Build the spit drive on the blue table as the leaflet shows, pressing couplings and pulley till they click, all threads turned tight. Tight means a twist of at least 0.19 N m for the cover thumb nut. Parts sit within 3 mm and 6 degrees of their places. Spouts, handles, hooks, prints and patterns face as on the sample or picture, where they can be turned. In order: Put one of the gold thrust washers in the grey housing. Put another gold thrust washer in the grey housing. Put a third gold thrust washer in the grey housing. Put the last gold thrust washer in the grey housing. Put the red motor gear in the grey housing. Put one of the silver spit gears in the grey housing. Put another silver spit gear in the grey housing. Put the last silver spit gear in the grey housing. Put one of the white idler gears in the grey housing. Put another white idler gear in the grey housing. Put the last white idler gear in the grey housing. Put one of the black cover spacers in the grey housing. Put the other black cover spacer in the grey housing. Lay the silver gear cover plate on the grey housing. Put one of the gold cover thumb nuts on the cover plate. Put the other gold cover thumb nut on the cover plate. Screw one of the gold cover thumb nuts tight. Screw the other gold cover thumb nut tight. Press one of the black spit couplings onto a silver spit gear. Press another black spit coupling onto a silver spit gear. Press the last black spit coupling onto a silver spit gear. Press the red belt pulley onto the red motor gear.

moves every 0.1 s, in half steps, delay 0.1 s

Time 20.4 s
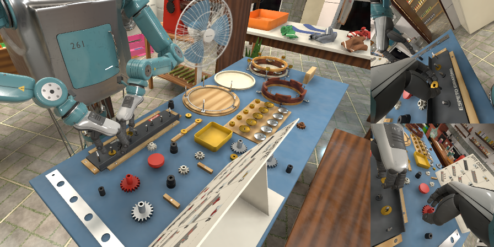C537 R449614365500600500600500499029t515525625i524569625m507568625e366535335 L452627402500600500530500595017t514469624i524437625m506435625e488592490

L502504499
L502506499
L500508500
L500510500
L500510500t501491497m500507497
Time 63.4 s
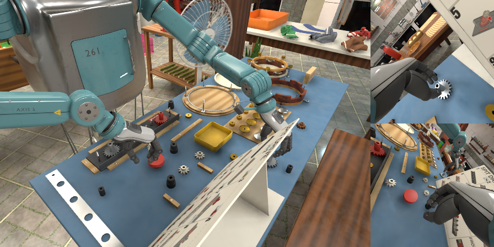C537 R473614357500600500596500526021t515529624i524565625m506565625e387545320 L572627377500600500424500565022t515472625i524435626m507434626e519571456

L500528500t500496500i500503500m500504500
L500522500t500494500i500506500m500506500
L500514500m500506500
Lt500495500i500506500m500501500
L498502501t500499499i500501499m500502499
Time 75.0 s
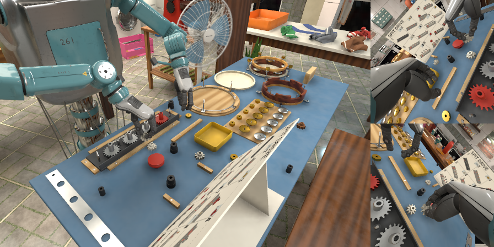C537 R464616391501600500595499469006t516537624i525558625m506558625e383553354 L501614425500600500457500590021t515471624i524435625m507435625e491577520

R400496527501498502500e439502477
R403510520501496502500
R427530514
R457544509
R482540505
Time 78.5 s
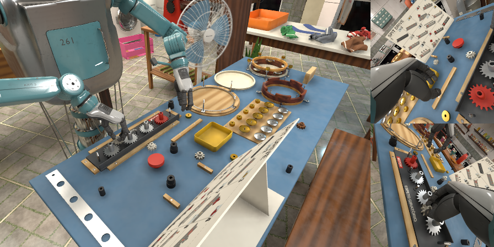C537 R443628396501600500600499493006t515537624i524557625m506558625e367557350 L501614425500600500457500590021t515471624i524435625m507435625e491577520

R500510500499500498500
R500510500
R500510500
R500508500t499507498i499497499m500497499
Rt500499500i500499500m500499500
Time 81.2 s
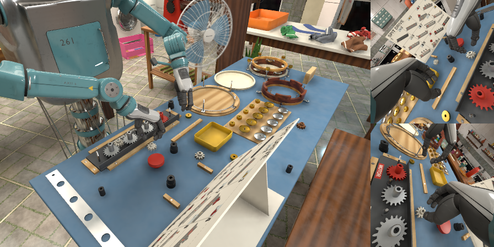C537 R473626394499600500599501516021t515529624i524565625m507565625e391550357 L501614425500600500457500590021t515471624i524435625m507435625e491577520

Re503496501
hold
hold
hold
R500506500
R500514500
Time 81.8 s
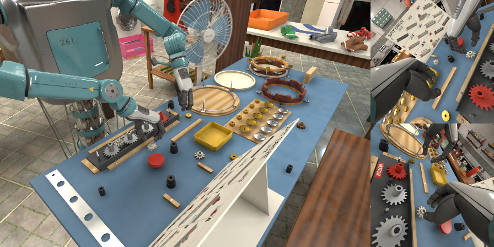C537 R473626394500600500599500516021t515529624i524565625m507565625e391549357 L501614425500600500457500590021t515471624i524435625m507435625e491577520

R500520500
R501522502
R501522502
R500522500t500502500i500499500m500497500
R500516500t500504500i500496500m500495500
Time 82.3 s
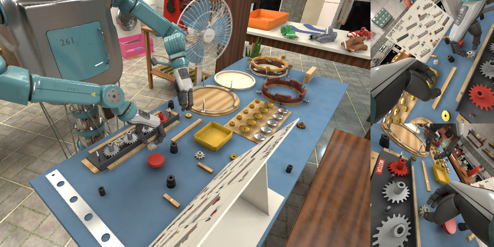C537 R473632394500600500599500516021t515529624i524565625m507565625e391553358 L501614425500600500457500590021t515471624i524435625m507435625e491577520

R500512500
Rt500503500i500496500m500495500
R500502500t500503500i500496500m500495500
Rt500503500i500496500m500495500
Rt500499500i500496500m500501500
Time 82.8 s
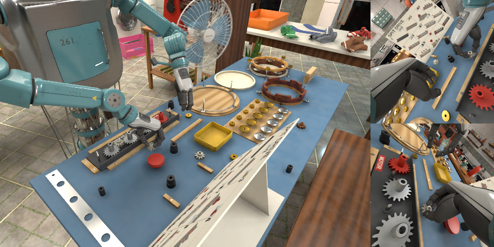C537 R473634394500600500599500516011t516533624i524560625m507558625e392554359 L501614425500600500457500590021t515471624i524435625m507435625e491577520

Rt500501500i500501500m500499500
Rt500507498i499498499m499497498
Rt501514496i499496498m499493497
Rt501517495i499493498m499492497
Rt501515495
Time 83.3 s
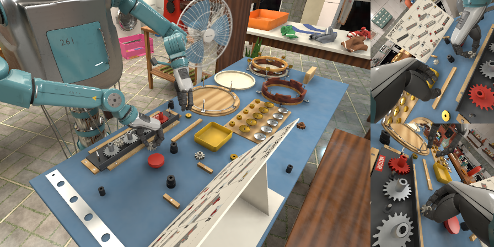C537 R473634394500600500599500516008t516535624i523558625m506556625e391554359 L501614425500600500457500590021t515471624i524435625m507435625e491577520

Ri499493498m500492497
hold
hold
R500488500500504500500 L504498486
R498474501500508500500 L509494472
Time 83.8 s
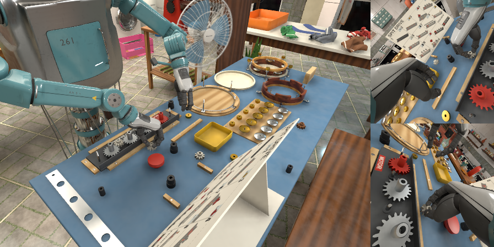C537 R473633394500600500599500516006t516535624i524557625m506556625e391554358 L501614425500600500457500590021t515471624i524435625m507435625e491577519

R494458506500520500500 L516494447500498500500
R486450512500530500500 L523496427500496500500
R477452525500536500500 L527500413500496500500
R469458534500538500500e497502499 L531502409500496500500
R463468540500538500500 L532504406500496500500
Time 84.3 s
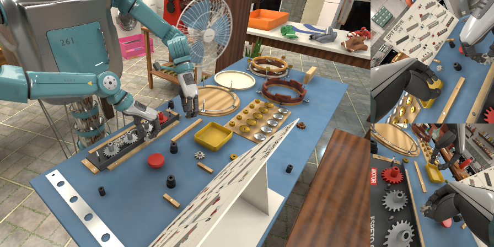C537 R469622398500600500600500492006t517536624i524557625m506556625e389554357 L507613408500600500455500589021t515471624i524435625m507435625e491577499

R460474543500540500500 L530508407499496498500
R457486545500540500500 L529520410499494498500
R456496544500538500500t499513495 L527532418
R467516535498534501500 L518544443499496498500
R478530522498526501500e518530527 L508550470
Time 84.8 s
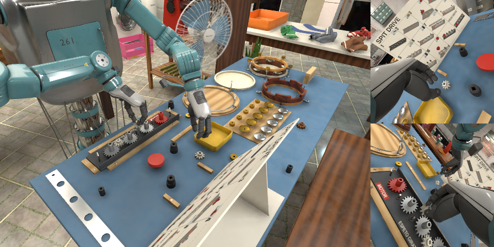C537 R459618408501600501592500461006t516536624i524557625m506556625e391559360 L514617387499600501452499588021t515471624i524435625m507435625e487572479

R490532510501514502500 L504542491
R498526504 L503528498
R498518501 L502514499
R500508500498500501500
R502502499 L500502500
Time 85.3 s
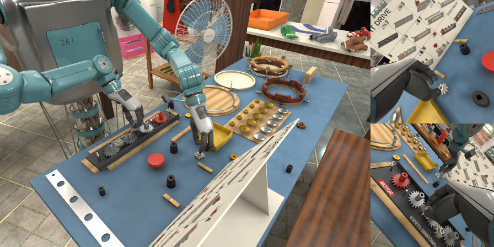C537 R456625411500600501587500450006t516535624i524557625m506556625e392564364 L515626383500600500451500587021t515471624i524435625m507435625e483573474

hold
R500500500
hold
hold
R500500500500494500500t498513496 L500502500
R501502497500482500500 L500506500
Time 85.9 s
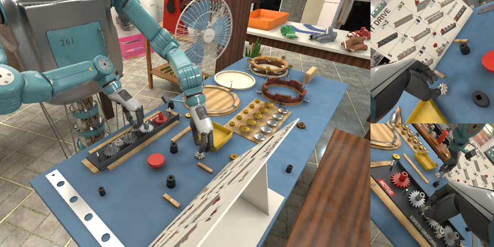C537 R456625411500600500587500450006t516535624i524557625m506556625e392564364 L515626383500600500451500587021t515471624i524435625m507435625e483573474

R502506496502480499500 L500510500
R501508497502488499500 L500512500
R500510500 L498512501
R500510500499500498500 L499512503
R498510501 L500512500
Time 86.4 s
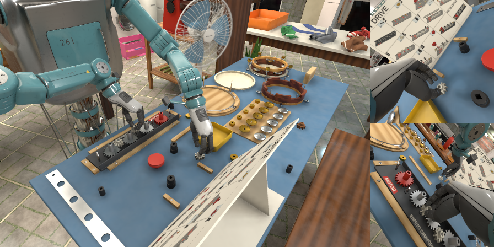C537 R457626411500600500592500460006t515535624i524557625m506556625e390564362 L515629383500600500451500587021t515471624i524435625m507435625e482573473

R498510501499500498500 L500510500
R500512500497500499500 L500510500
R500510500497500499500 L500512500
R500510500499500498500 L500512500
R500510500e501500502 L500510500
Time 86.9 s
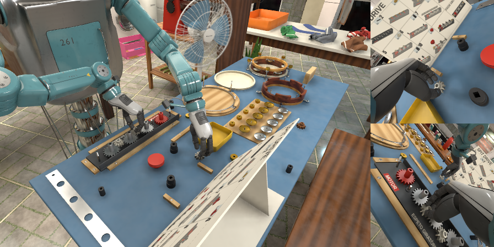C537 R457629411501600499592498460006t515535624i524557625m506556625e390566363 L515632383500600500451500587021t515471624i524435625m507435625e481574473

R500508500t500507498i499497499m500496498 L500508500t500496500i500504500m500504500
R500504500500502500500t500501500i500499500m500499500 L502506499
Rt500499500i500501500m500501500 L500506500t500496500i500504500m500505500
Rt500499500i500502500m500502500 L500502500t500497500i500505500m500505500
Rt500498500i500502500m500503500 L500500500t500497500m500505500
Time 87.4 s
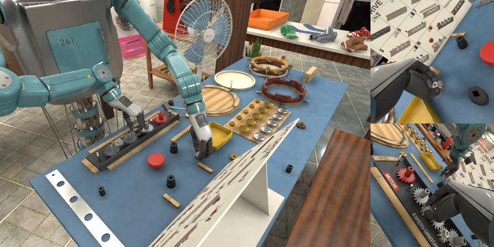C537 R457630411502600499591498459009t516533624i524558625m506557626e390566364 L515634383500600500451500587013t515467624i524439625m507439625e481574472

Rt500498500i500503500m500503500 Lt500497500i500505500m500505500
Rm500503500 Lt500501500i499500500m499500500
Rm500502500 Lt501494498i499502499m499502499
Rt500501500 Lt501488496i499504498m499504497
Lt502484495i499507498m500506497
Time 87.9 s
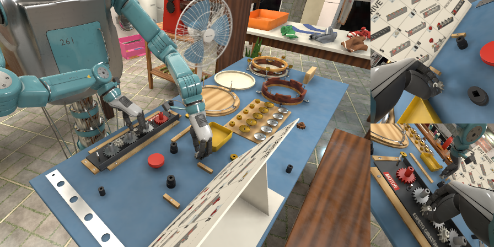C537 R456631411502600499591498459015t515531624i524561625m506561626e390566364 L515634383500600500451500587009t515466624i523442625m506443625e481574472

Lt501486495i499507497m500506497
Lt501487496
Li498508497m500506497
R500498500t500498500i500501500m500501500 L500498500
R500484500t500497500i500503500m500504500 L498484504
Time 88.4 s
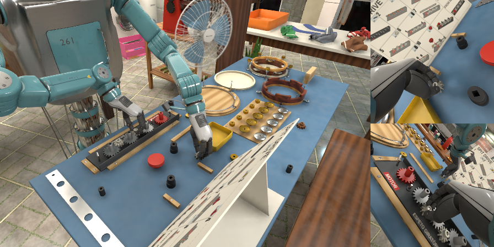C537 R456631411502600499591498459014t516532624i524561625m506561626e390566364 L515634383500600500451500587006t515464624i524443625m506443625e481574472

R500468496 L490466510
R494452473500502500500 L468456529e524514551
R488446447500504500500 L443454549500498500500
R482454420501504502500e451454454 L426460565
R479468406501504502500e438454452 L419466572
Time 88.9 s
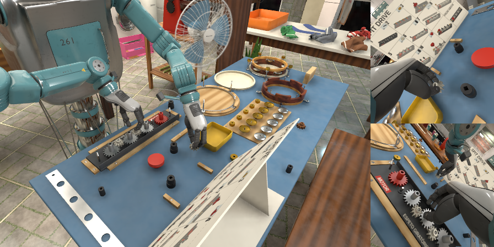C537 R455620403502600499590498457020t515529624i524564625m506565626e384558356 L507624390501600500450501587006t515464624i524443625m507443625e485579486

R477480398500506500500e430460457 L418474574
R477488396500506500500e427466465 L416478575
R477490396501504502500e429468472 L417478577501498502500
R477494396501504502500e433472479 L418480579
R477498396500506500500e438476484 L421488579
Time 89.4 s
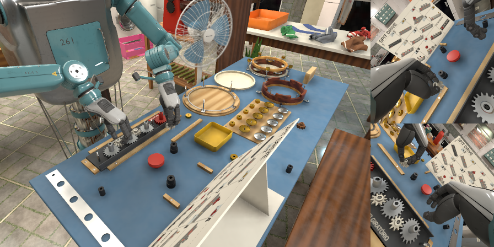C537 R450616379501600500589499454020t515529624i524564625m506565626e369550348 L487618408501600499450501586006t515464624i524443625m507443625e485584501

R477502396500506500500e443478489 L425498579
R476510396501504502500e452484493 L440522564
R479518402501504502500e463490496 L459544542503498501500
R484534427500504500500e479502500 L480544521
R489544453 L492532507
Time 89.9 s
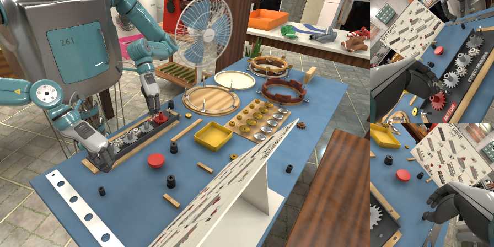C537 R443618350500600501586500450020t515529624i524564625m506565626e354546346 L470621426500600500449500586006t515464624i524443625m507443625e480590515

R494540478498502501500 L501518502
R499528494 L500510500
R500516500
hold
hold
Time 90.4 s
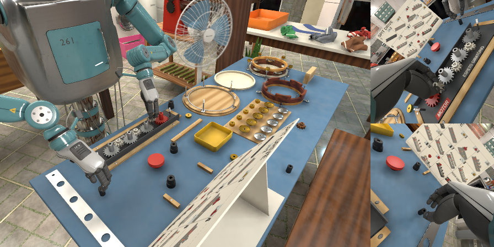C537 R442626346500600500586500449020t515529624i524564625m506565626e355548346 L470625426500600500449500586006t515464624i524443625m507443625e479590516

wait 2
R500504500
R500508500 L499502498500498500500
R501510502 L499504498500496500500
R503510501 L500508500t500487496m499506498
R502510499 L500508500
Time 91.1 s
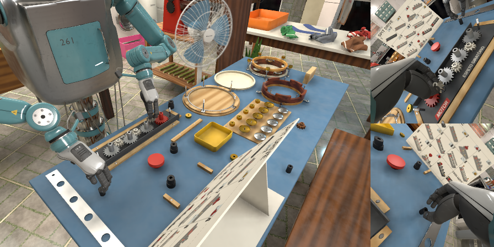C537 R442628346500600500586500449020t515529624i524564625m506565626e356549347 L470625426500600500447500585006t515464624i524443625m507443625e478591516

R500510500 L500510500497500499500
R498512501 L500510500
R500512500 L501510502497500499500
R500512500 L501510502
R500510500 L500510500497500499500
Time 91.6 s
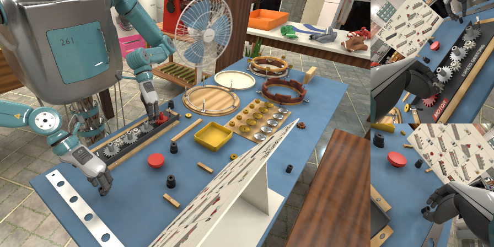C537 R442631346500600500586500449020t515529624i524564625m506565626e356551347 L470628426501600499447501585006t514464624i523443625m506443625e478591517

R500510500 L500510500
R501510502 L500510500
R501510502t500506500i500495500m500494500 L500508500t501493498i499503499m500503499
R500508500 L500504500500502500500t501500500i500501500m500501500
Rt500506500i500495500m500494500 L500500500t500501500i500499500m500499500
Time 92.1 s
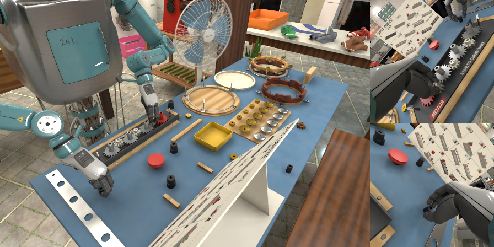C537 R442633346500600500586500449015t515532625i524562625m506562626e357553348 L470630426501600498447503585007t514465624i523443625m506443625e477592519

R502502499t500505500i500495500m500494500 Lt500501500i500499500m500498500
Rt499500500i500495500m500499500 Lt500502500i500498500m500497500
Rm500500499 Li500497500m500497500
Rt500508498i499498499m500496498
Rt501514495i498497498m500493497 Lm500498500
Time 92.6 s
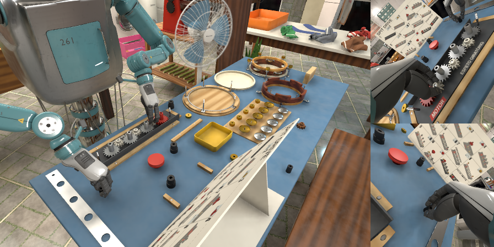C537 R443634346500600500586500449009t515533625i525556626m506559626e357553348 L470630426501600498448502585013t514468624i524440625m506440625e477591519

Li500499500
Rt501513496i499495498 Li500499500
Rt501511497m499493497 Lt501501500
hold
Lm501499500
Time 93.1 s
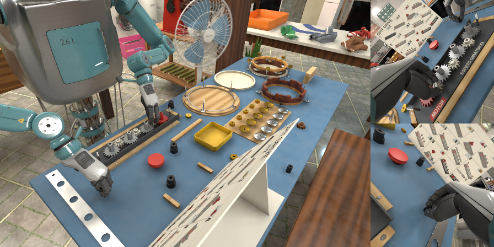C537 R442634346500600500586500449006t516536624i524558625m507558625e357553348 L470630426501600498448502585015t515468624i524438625m506438626e477591519

R500496500 L500498500t500503500i500497500m501497500
R498482501 L500486500
R498464504 L503468501500496500500i500498500m500498500
R493442520 L512446505500488500500
R486428540e479464491 L525432511503478501500
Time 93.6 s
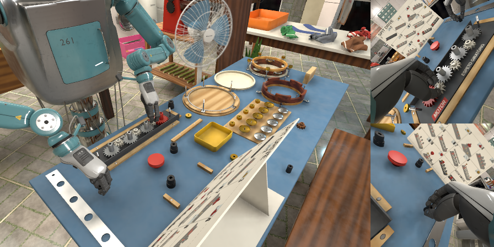C537 R442630346500600500586500449006t516536624i524557625m506557625e356551347 L470627426501600498447502585021t515471624i524435625m507435626e478591518

R478432566 L551438524503472501500
R471448586t500513496i498494498 L571454531503472501500e528476512
R468466597t500515495i498493498m500492497 L573474532503474501500e526476522
R467482595t500516494i498492497 L564488528503480501500
R472504576 L543498519501486502500
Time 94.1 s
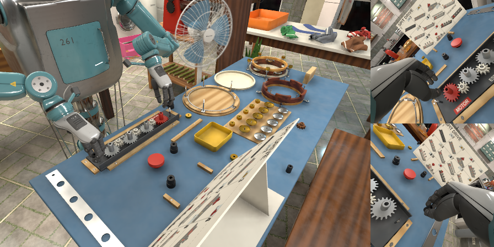C537 R435615367500600500586500449006t516536624i524558625m507557626e351547346 L485614433500600499428501570021t515471624i524435625m507435626e484586520

R481520552t500513496i499493498 L525502511500492500500
R492526527t500511497i499494498m499493497 L512504505
R497524511 L505502502500498500500
R500516500
R500508500m500494497
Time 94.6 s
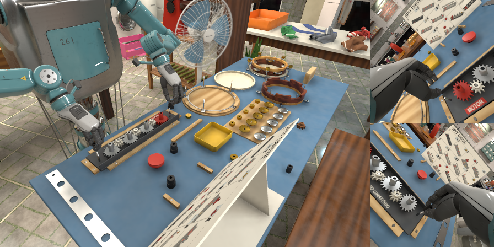C537 R432619376500600500586500449006t516536625i524557625m506557626e353552347 L490614435500600500424500565021t515471624i524435625m507435626e484585521

hold
L500502500
hold
hold
hold
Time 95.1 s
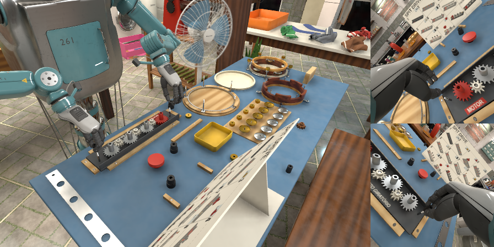C537 R432620376500600500586500449006t516536625i524557625m507557626e353552347 L490614435500600500424500565021t515471624i524435625m507435626e484585522

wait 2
R499502498
R501504497
R499508498
R500510500
R500510500
R500510500
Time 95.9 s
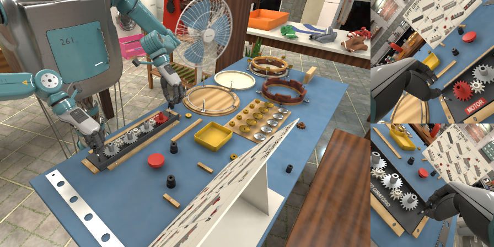C537 R432622376500600500586500449006t516536625i524557625m507557626e353553347 L490614435500600500424500565021t515471624i524435625m507435626e484585522

R500510500
R500512500499500498500
R500512500e502500499
R500510500
R500510500
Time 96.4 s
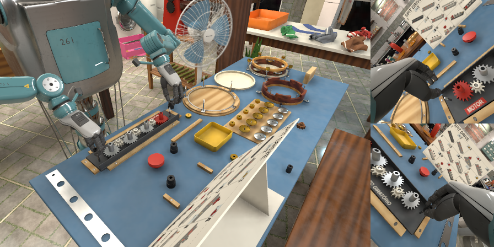C537 R432624376501600500586499449006t516536625i524557625m507557626e353553348 L490614435500600500424500565021t515471624i524435625m507435626e484585522

R500510500
R500512500
R500512500
R499510498
R499510498
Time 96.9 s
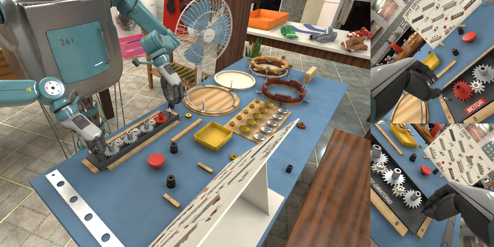C537 R432627376500600500586499449006t516536625i524557625m507557626e354555348 L490614435500600500424500565021t515471624i524435625m507435626e484585521

R500512500
R500512500
R500510500
R500510500
R500512500
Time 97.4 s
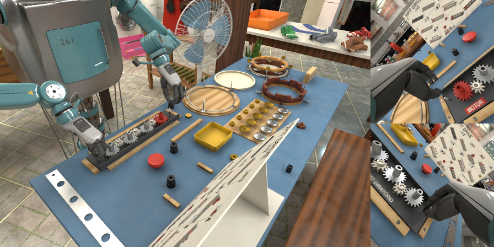C537 R432630376500600500586499449006t516536625i524557625m507557626e354556349 L490614435500600500424500565021t515471624i524435625m507435626e484585522

R500510500t500509497i499497499m500496499
R500506500t500503499i500499500m500499500
R500502500500502500500t500499500i500501500m500501500
Rt500499500i500501500
Rt500498500i500502500m500502500
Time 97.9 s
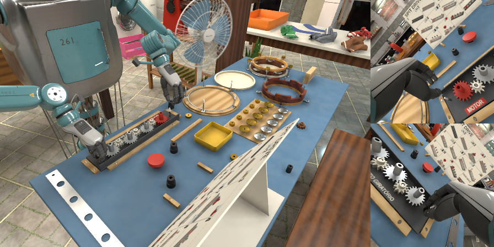C537 R432631376500600500586499448009t516534625i525558626m507558626e354557349 L490614435500600500424500565021t515471624i524435625m507435626e484585522

Rt500498500i500502500m500502500
Rt500496500i500504500m500504500
hold
Rt500499500i500502500
Rm500501500
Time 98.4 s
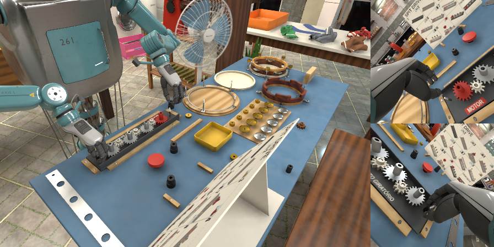C537 R432631376500600500586499448017t515530625i525562626m507562626e354557349 L490614435500600500424500565021t515471624i524435625m507435626e484585522

R502492499 L508498502
R502478499m500501500 L526496508500498500500
R500458500500498500500t500496500i499504500m500505500 L550494520500494500500
R501436502500492500500t500490500i499510500m500510500 L574496534500492500500
R513430511500484500500t500487500i500513500m500513500e505458488 L592498544500492500500
R535440529500474500500i500510500 L600498551500492500500
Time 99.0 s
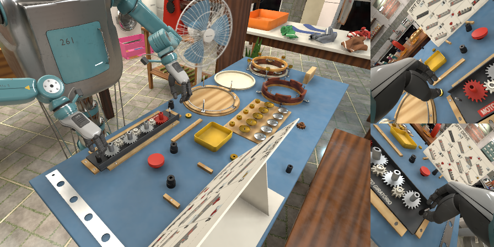C537 R432623376501600500587499450025t515527625i524566626m507567626e353553348 L499613439500600500422500563021t515471624i524435625m507435626e486582526

R552458544501468502500 L605498551500492500500
R562474552501464502500 L605500551500490500500
R566488555500464500500 L606500548500490500500
R566494555500466500500e572492510 L605502546499490498500
R561498550500468500500e566490511 L607502543501490497500
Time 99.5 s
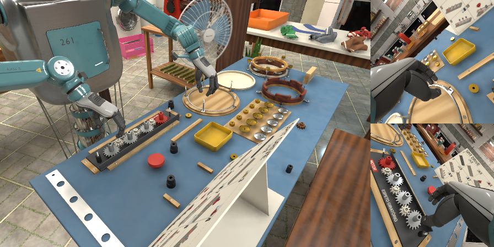C537 R446613389500600500598500480044t515517625i524576626m507576626e369548348 L529613453499600500417499556021t515471624i524435625m507435626e490571538

R552500542502474499500e554496513 L610502539501492497500
R536504530502480499500e539498512 L611502529500492500500
R522504518500488500500 L611504522500490500500
R512504509500494500500 L612508510499490498500
R506504503 L612514499499490498500
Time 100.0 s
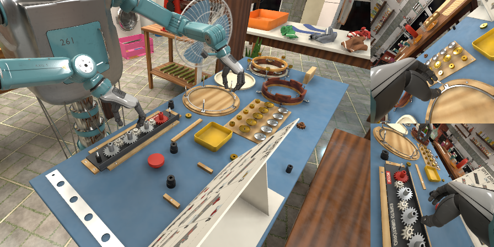C537 R457613397500600500600500498044t515517625i524576626m507576626e379547350 L559614462499600500412499548021t515471624i524435625m507435626e495568531

L596524487501492497500
L571536478501494497500
L541538479501496497500
L516532488
R498500501500498500500 L502524496
